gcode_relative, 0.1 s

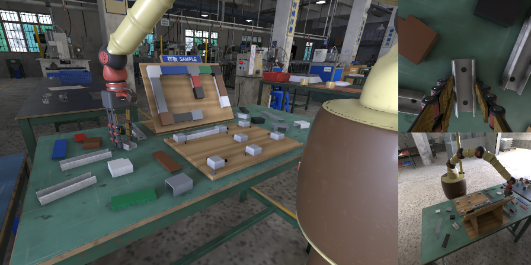R 732 275 23, 0 0 -100, 9 -100 0, 35. Base. Camera 98 597 307, 61 -71 -36, -75 -66 2

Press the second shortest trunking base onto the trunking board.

G91 G1 X-1.2 Y-0.5 Z7.9 A0.0 B0.0 C0.0 S0.0
